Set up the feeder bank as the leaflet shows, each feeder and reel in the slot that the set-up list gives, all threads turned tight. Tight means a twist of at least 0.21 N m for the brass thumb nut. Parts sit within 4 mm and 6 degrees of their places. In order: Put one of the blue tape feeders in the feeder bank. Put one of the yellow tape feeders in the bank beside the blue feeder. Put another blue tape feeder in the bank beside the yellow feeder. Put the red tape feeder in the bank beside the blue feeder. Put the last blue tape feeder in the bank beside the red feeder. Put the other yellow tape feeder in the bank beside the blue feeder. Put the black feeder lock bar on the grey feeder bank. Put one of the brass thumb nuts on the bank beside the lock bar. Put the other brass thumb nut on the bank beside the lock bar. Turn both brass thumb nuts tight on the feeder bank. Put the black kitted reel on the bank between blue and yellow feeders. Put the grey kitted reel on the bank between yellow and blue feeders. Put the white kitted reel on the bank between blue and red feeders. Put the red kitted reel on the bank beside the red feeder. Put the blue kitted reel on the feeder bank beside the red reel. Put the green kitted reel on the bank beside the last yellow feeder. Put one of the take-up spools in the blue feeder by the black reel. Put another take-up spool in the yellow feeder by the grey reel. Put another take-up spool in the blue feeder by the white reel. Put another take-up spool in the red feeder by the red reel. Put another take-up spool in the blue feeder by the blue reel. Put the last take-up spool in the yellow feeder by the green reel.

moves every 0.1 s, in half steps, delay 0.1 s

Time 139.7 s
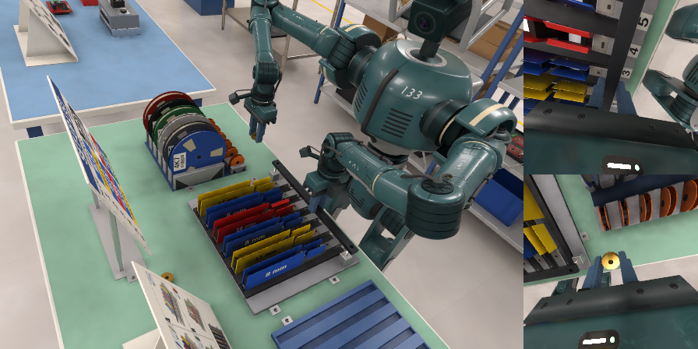C541 R519671487500600499447501585029e514597560 L562679426499600499585501553021e587602359

L500498500
hold
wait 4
L500500502
L498506502
L496510503502498498500
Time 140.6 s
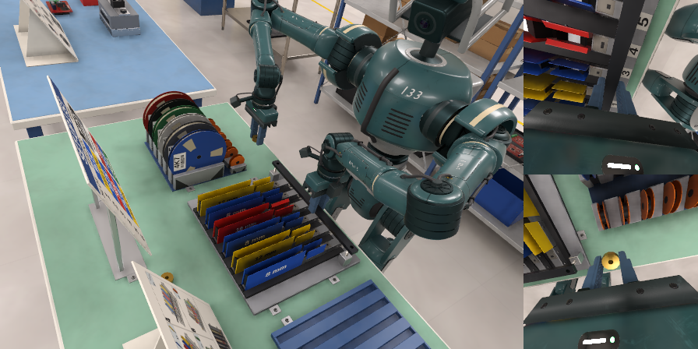C541 R519672487500600499447501585029e514598560 L562680426500600499585501553021e586602359

L496510503
L498508502
L500510502
L500510502
L500510500
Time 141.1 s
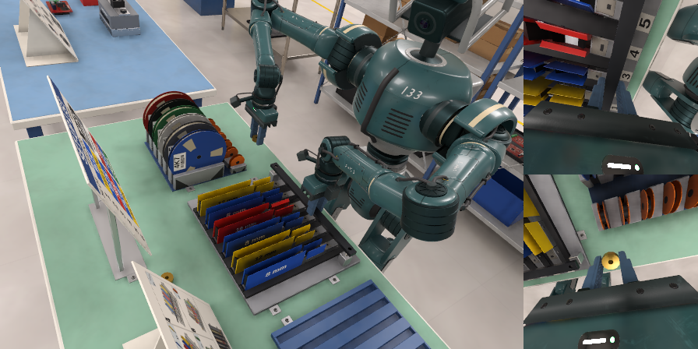C541 R519672487500600499447501585029e514598560 L562683426501600500585500553021e586604359

L500510500
L500510500
L500510500
L500512500
L500510500
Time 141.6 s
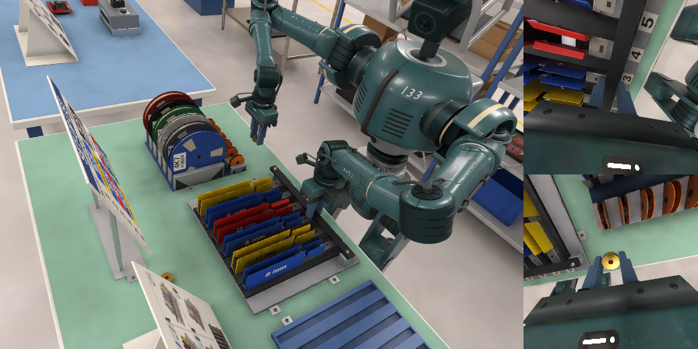C541 R519672487500600499447501585029e514598560 L562686426501600500584500554021e585606360

L500506502
hold
L500504500
hold
L500498500500500500500
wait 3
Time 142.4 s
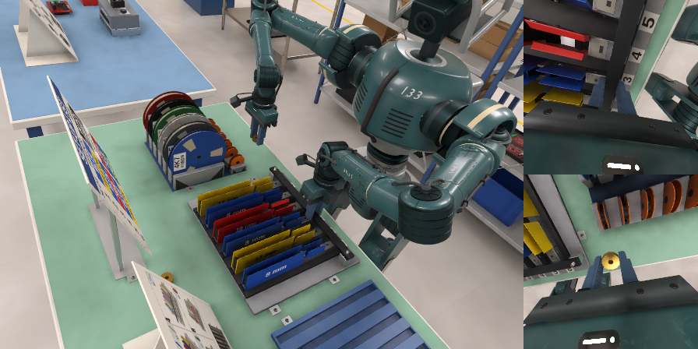C541 R519672487500600499447501585029e514598560 L562686426500600500585500553021e585606360

R488480514 L500500500500500500513
R475460527
R463440542
R456430549502500502500
R453424552
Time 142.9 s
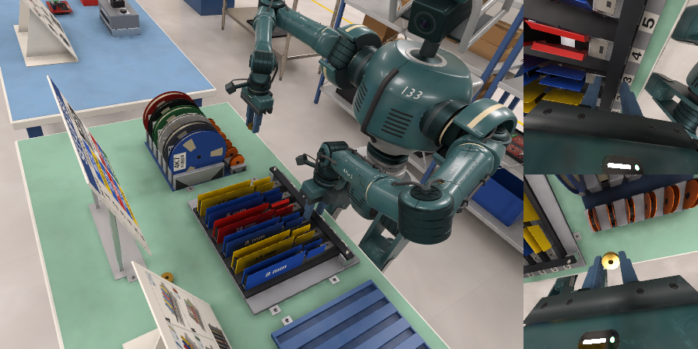C541 R513661495499600499447501585029e522600570 L562686426500600500585500553034e585606360

R453424552 L500496500
R456428549 L500478500
R462436544 L500456500500498500510
R470452534 L497444496502492502500
R480468522 L495446493502484502500
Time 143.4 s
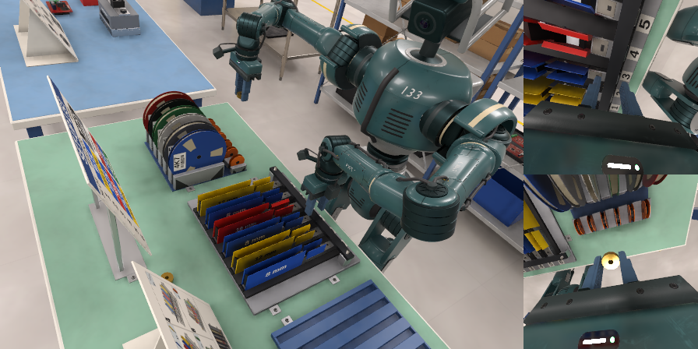C541 R502643506499600499447500585029e529602576 L562679426500600501583500555043e587602359

R490484510 L494464489503474504500
L492482489503468506500
L489492486505464505500
R500500500 L489494486505464505500
L491496485505464507500e518494488
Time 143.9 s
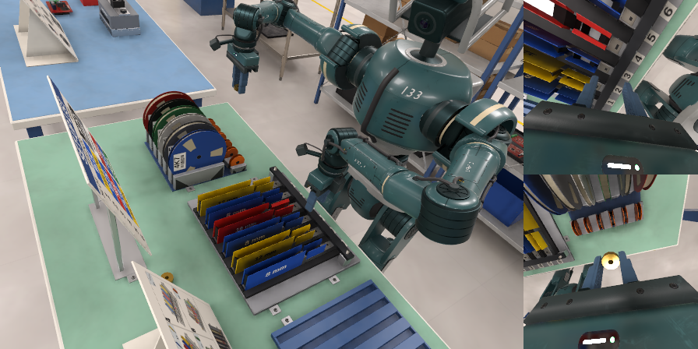C541 R501641508499600500447500585029e529602576 L559673423495600503564501576044e592600355

L491496487503464507500e516496489
L489496486503464507500e516498489
L489496486505464505500
L489494484505464505500
L491496483503462506500
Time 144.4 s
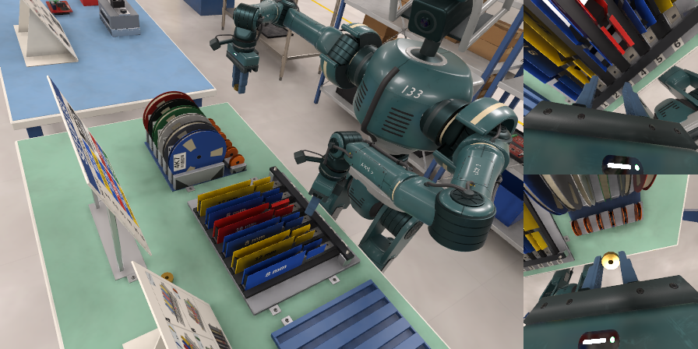C541 R501641508499600500447500585029e529602577 L557672419488599504536500593044e596600352

L489496486503464507500
L489496486501464508500
L491496483500464508500
L491496483500464508500
L491496483499464506500
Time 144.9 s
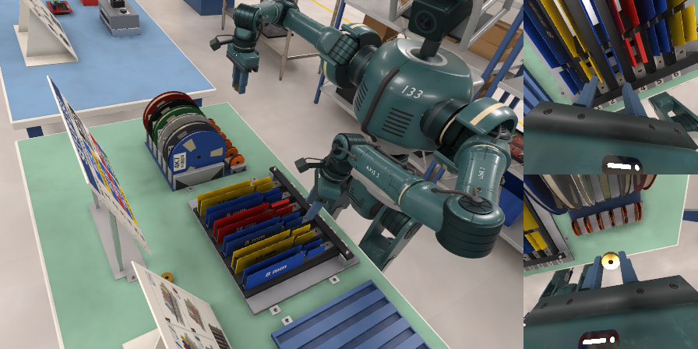C541 R501641508499600500447500585029e529602577 L554671415480598500504501600044e599601350

L491496483499464506500
L490496481498464509500e498494502
L490496481498464509500
L491494483500464508500
L491494483500464508500
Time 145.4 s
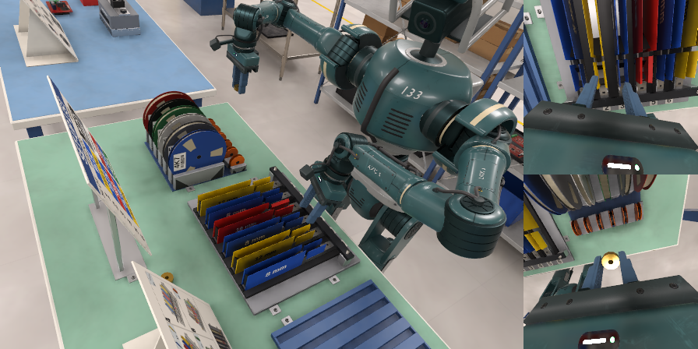C541 R501641508499600500447500585029e529602576 L552670410475596491471501596044e599601350

L491496483499464506500
L491496483499468506500
L493496487499476504500
L497498493498484502500
hold
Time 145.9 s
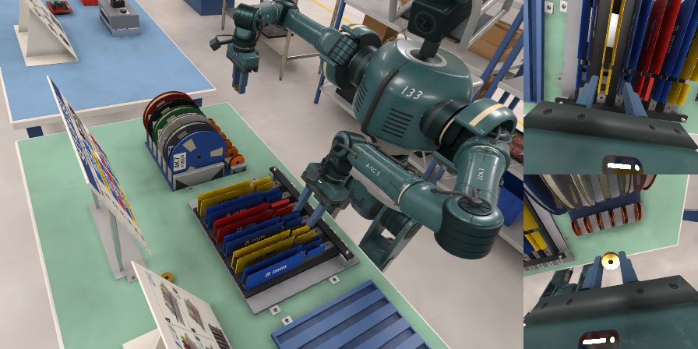C541 R501641508499600500447500585029e529602576 L550669407474595484448500585044e598601351

L500500500
L500500500500500500500
hold
B501499500
B508495500
L500500500 B522487500
L498502498500500500500 B535480500
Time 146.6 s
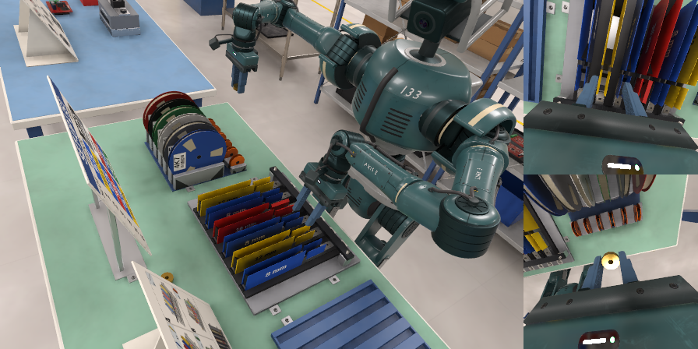C541 R498641508498600500447499585029e525602576 L546668407473595483447500585044e593602351

B541476500
L496502501 B537478500
B526484500
B511493500
hold
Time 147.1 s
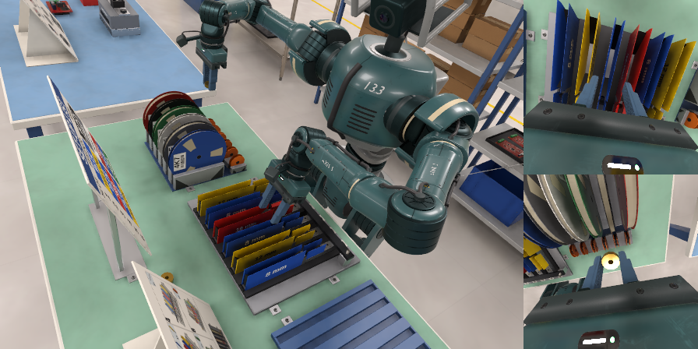C541 R477642507500600500447500585029e506602576 L526669406474595483447500585044e575602350

hold
R502498500
hold
hold
hold
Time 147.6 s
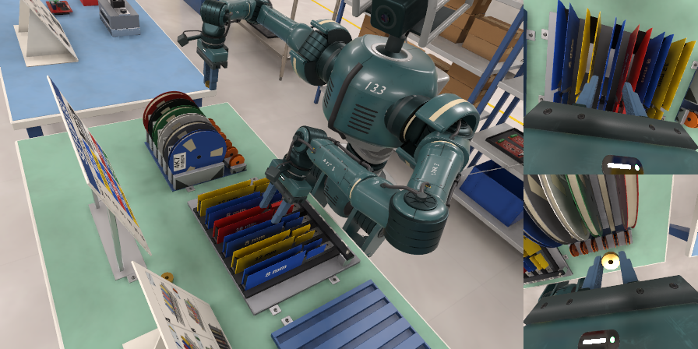C541 R479641507499600500447500585029e507602576 L528669406473595483447500585044e576602350

L497500496
R500498498 L475502484
R499498496 L449502469
L424504453
L410506444
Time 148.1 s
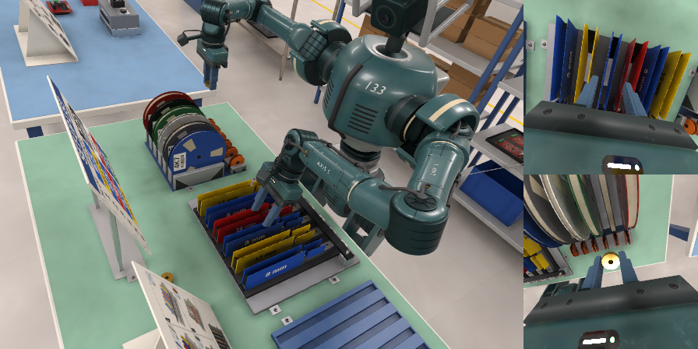C541 R479641507499600500447500585029e507602576 L518669401474595483447500585044e576602350

L405508441e482502512
L405510441e476504515
L405520441e473508517
L408532444
R502500500500498498500 L412542444
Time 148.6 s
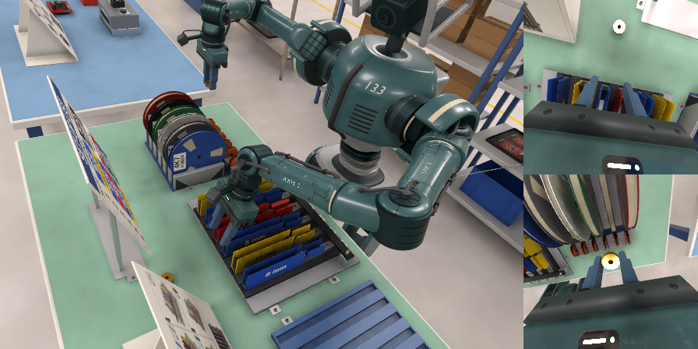C541 R479641507499600500447500585029e507602576 L494674385474595483447500585044e569605354

L414548445
R500500500500500500500 L417550449498500502500
L422548454
L440536465
L461524477
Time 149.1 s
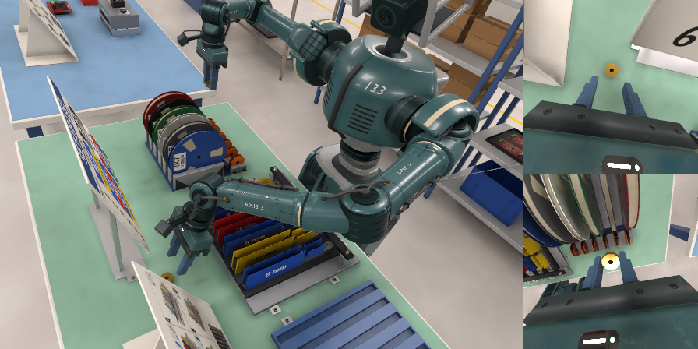C541 R479641507499600500446500584029e507602576 L474686373474595483447501585044e559614364

L480512490
hold
hold
hold
hold
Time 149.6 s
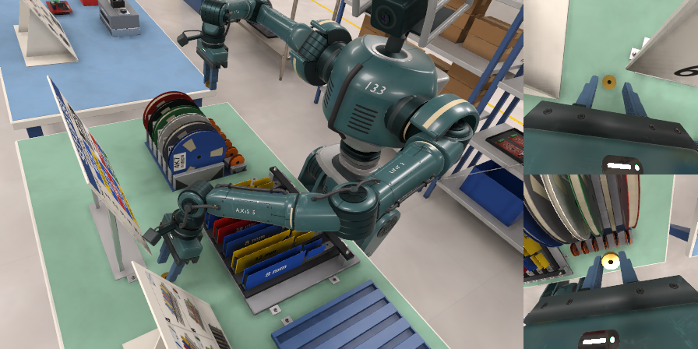C541 R479641507499600500446500584029e507602576 L472687371473595483447500585044e557616366

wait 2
R514506475 L500516498
R530512445 L498532498e494510509
R544518420 L498542498
R551522407 L500536498
R557524402 L502526500
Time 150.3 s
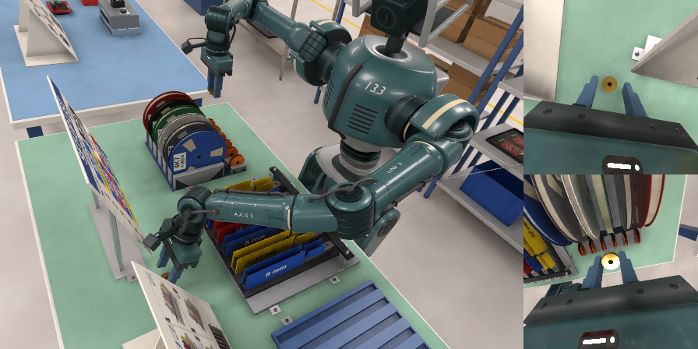C541 R485644495499600500446499584029e498596567 L471693371473595483447500585044e556619368

R557522402e440454412 L500516500500500500460
R555524402e444454401 L500508500500500500460
R553530404 L500502500500500500460
R549542415 L500500500500500500466
R541550429
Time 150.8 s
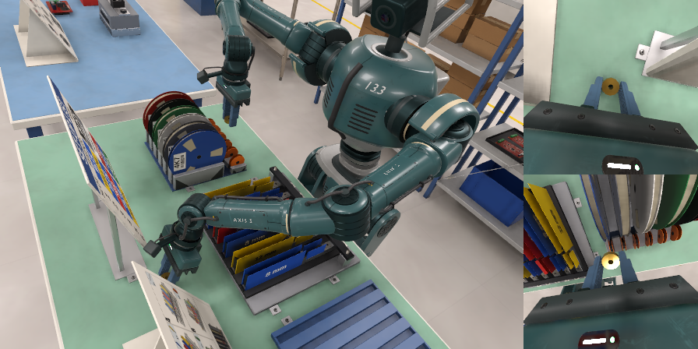C541 R500651470499600501446499584029e483587540 L471696371473595483447501585029e556620369

R527546450
R516536468
R507518484
R503506495498500500500
hold
